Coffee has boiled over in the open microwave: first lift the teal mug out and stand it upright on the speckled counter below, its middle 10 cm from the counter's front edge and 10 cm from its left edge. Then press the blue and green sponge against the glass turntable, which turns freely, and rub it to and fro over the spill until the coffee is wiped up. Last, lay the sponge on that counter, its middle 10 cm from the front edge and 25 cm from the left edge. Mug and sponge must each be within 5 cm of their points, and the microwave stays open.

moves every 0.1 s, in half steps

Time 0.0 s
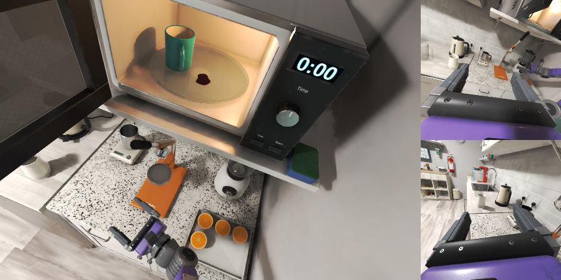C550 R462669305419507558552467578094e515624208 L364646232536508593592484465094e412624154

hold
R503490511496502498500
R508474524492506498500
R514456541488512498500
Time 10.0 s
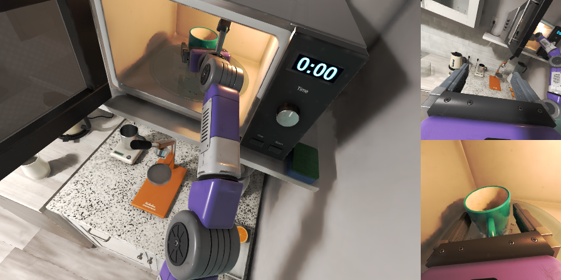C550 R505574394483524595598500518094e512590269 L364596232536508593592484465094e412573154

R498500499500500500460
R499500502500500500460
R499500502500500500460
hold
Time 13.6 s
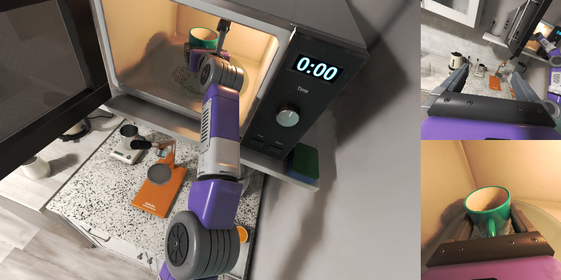C550 R505574394483524595598500518077e512590269 L364596232536508593592484465094e412573154

hold
hold
hold
hold
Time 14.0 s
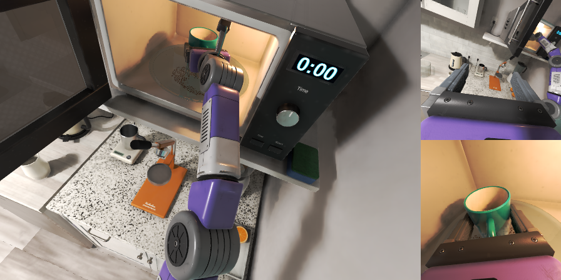C550 R505574394483524595598500518077e512590269 L364596232536508593592484465094e412573154

hold
hold
R498490487
R495480470
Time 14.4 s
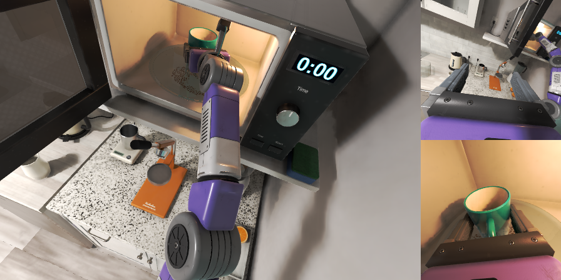C550 R504574392483525595598500518077e512590268 L364596232536508593592484465094e412573154

R490476445502494501500
R483482425502488501500
R474490407500482500500
R465496398498476499500
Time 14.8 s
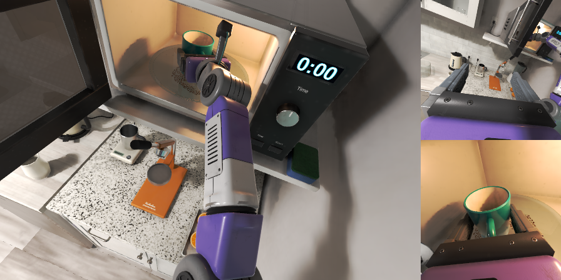C550 R500571376474524593596500527077e516581252 L364596232536508593592484465094e412573154

R458500399498472499500
R455502404500470500500
R451502404500468500500
R448504401500466500500
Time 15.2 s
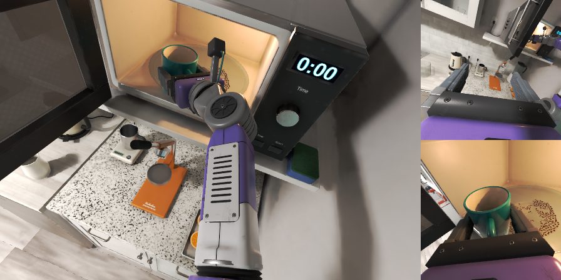C550 R492572357457525587589500545077e512573233 L364596232536508593592484465094e412573154

R443508398500464500500e469484434
R440514399500464500500
R438524404500468500500
R437532408502472501500
